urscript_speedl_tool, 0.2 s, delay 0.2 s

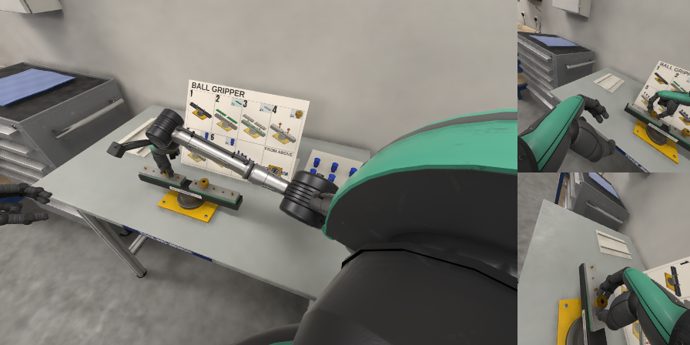R -262 453 469, 0 100 -1, -57 1 82, 17, tips 11 31 123, 24 62 125, 7 64 125, -10 43 56, -22 42 51. L -455 384 283, 66 64 39, 51 0 -86, 40, tips 15 -19 124, 24 -75 125, 7 -74 125, -10 -40 66, -22 -39 59. Base. Head -42 43. Camera 567, 1 70 72, 100 -2 0

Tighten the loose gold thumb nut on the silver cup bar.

speedl(in_tool([0.000, 0.000, 0.000, -0.01, 0.03, 0.43]), a=5) # right
rq_move(249) # right
set_thumb([0.009, 0.002, 0.004]) # right
set_index([0.000, 0.000, 0.000]) # right
set_middle([0.000, 0.000, 0.000]) # right
set_ring([0.000, 0.000, 0.000]) # right
set_little([0.000, 0.000, 0.000]) # right
speedl(in_tool([0.000, 0.000, 0.000, 0.00, 0.00, 0.00]), a=5) # left
rq_move(148) # left
set_thumb([0.000, 0.000, 0.000]) # left
set_index([0.000, 0.000, 0.000]) # left
set_middle([0.000, 0.000, 0.000]) # left
set_ring([0.000, 0.000, 0.000]) # left
set_little([0.000, 0.000, 0.000]) # left
set_base([0.000, 0.000, 0.00])
set_head([0.00, 0.00])
